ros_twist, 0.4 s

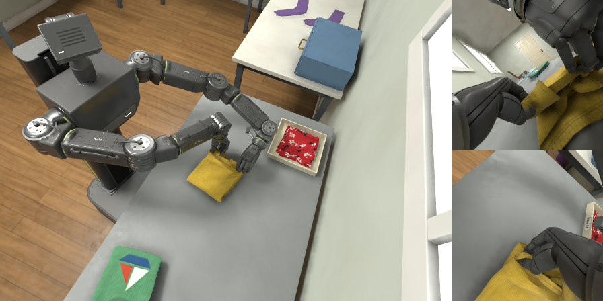R 458 189 856, -1 -47 -88, 3 88 -47, 2, tips 13 34 104, 17 49 105, 3 48 105, -10 45 103, -23 45 92. L 594 185 855, -2 -53 -85, 3 85 -53, 4, tips 15 -35 102, 17 -51 105, 3 -51 105, -11 -46 102, -23 -48 92. Base. Camera 751 -331 1797, -22 49 -84, 83 55 10

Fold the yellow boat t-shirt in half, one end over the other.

right_twist: {linear: {x: 0.002, y: 0.013, z: -0.010}, angular: {x: 0.21, y: 0.01, z: 0.00}}
right_gripper: {position: 0.000}
right_thumb: {thumb_x: 0.000, thumb_y: 0.000, thumb_z: 0.000}
right_index: {index_x: 0.000, index_y: 0.000, index_z: 0.000}
right_middle: {middle_x: 0.000, middle_y: 0.000, middle_z: 0.000}
right_ring: {ring_x: 0.000, ring_y: 0.000, ring_z: 0.000}
right_little: {little_x: 0.000, little_y: 0.000, little_z: 0.000}
left_twist: {linear: {x: -0.002, y: 0.014, z: -0.009}, angular: {x: 0.07, y: -0.01, z: -0.01}}
left_gripper: {position: 0.000}
left_thumb: {thumb_x: 0.000, thumb_y: 0.000, thumb_z: 0.000}
left_index: {index_x: 0.000, index_y: 0.000, index_z: 0.000}
left_middle: {middle_x: 0.000, middle_y: 0.000, middle_z: 0.000}
left_ring: {ring_x: 0.000, ring_y: 0.000, ring_z: 0.000}
left_little: {little_x: 0.000, little_y: 0.000, little_z: 0.000}
cmd_vel: {linear: {x: 0.000, y: 0.000}, angular: {z: 0.000}}
